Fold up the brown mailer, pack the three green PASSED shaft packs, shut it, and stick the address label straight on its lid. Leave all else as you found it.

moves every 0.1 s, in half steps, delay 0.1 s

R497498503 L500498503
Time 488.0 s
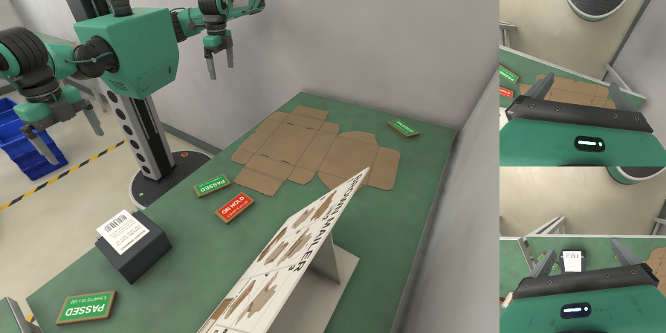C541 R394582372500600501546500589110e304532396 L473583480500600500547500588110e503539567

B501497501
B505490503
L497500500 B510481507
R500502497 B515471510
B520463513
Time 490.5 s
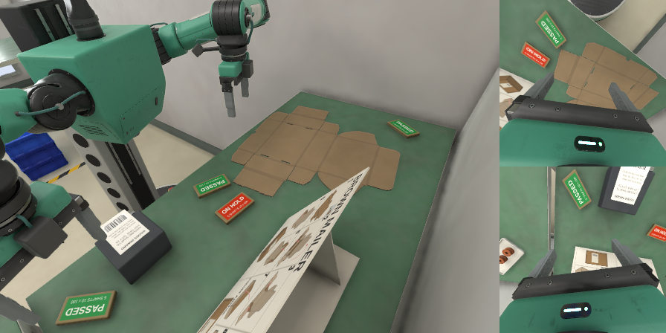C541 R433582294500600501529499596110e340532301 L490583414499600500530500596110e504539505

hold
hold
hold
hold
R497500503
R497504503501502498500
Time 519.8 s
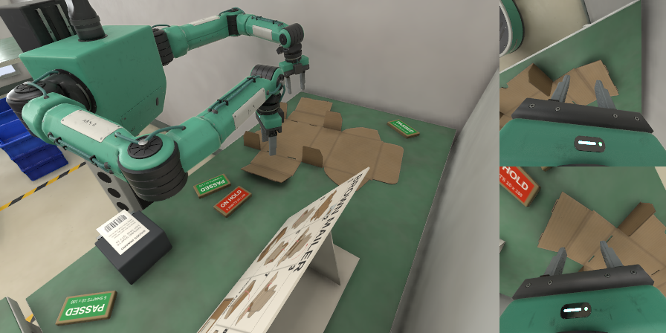C541 R510619413500600499470500596067e454569336 L544616504514599499596487526050e480561578

R526498541500462500500e526502547 L454488478501538493500
R525504539500462500507e523502545 L456492478501538493511
R525512536501462498500e522506543 L458496479502538494500
R523516535501462498511e518510541 L461498476502538494507
R520524529501464498500e515510535 L463504475502538494500
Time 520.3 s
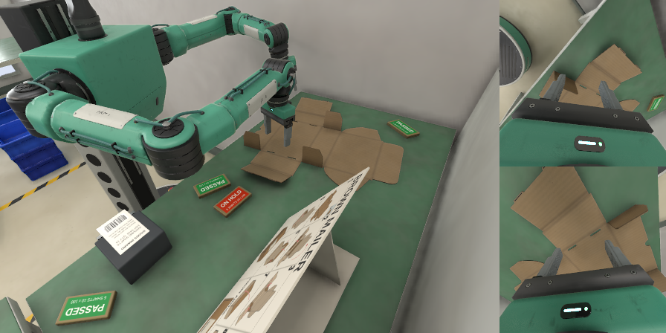C541 R518621425500600500436500577096e461569351 L532614498519598494597481487075e476560582

R520530526500464500510 L468510476502538494507
R517536524498464499500 L470514476502538494500
R516538521498466499504 L473514473502536494503
R513530516501472498500 L478512477501530496500
R508522509501482498500 L484508485500520497500
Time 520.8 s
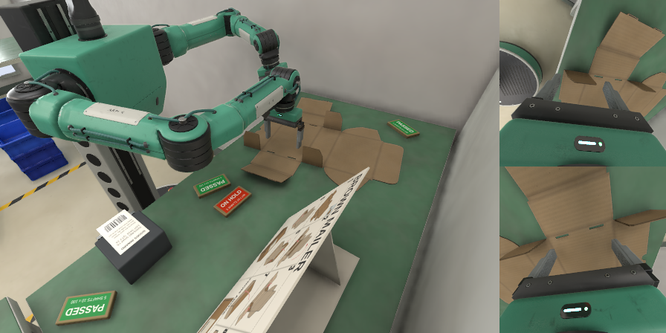C541 R523629431500600499416500555110e464572358 L525618492521597490587477458085e476562583

R502512504500492500500 L491504492500510497500
hold
hold
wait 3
R497496497
hold
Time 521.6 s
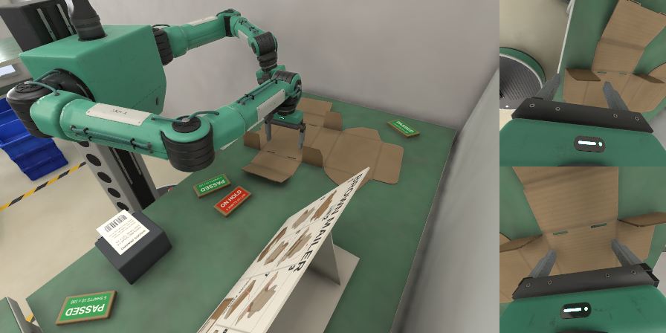C541 R524631432500600500413500550110e464574360 L524619491521597488584475452085e476562583

hold
hold
R500508497
R501520496501498498500 L500498497
R503532497 L509504492
R504538495 L520508485
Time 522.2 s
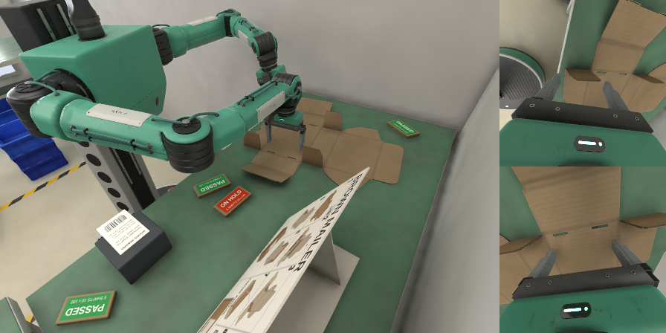C541 R524633431500600500413500550110e464575359 L524619491521597488584475452085e476562583

R503534497 L531502481
R501524496 L537490476
R501524496 L541480474
L544476471
L550482471500500500500
